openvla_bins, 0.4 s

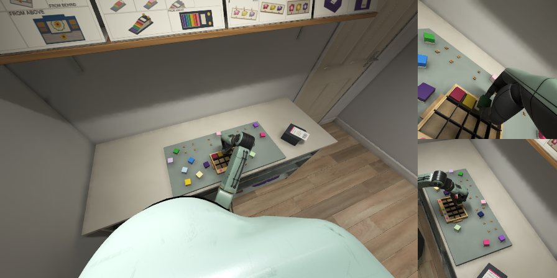R 106 62 880, 1 61 79, -33 -75 58, 14, tips 20 34 149, 21 80 150, 8 53 77, -13 51 67. Base. Camera 826, 0 -61 -79

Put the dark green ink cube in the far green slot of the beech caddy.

130 130 132 128 128 128 0 128 128 128 128 128 128 128 128 128 128 128 128 128 128 128
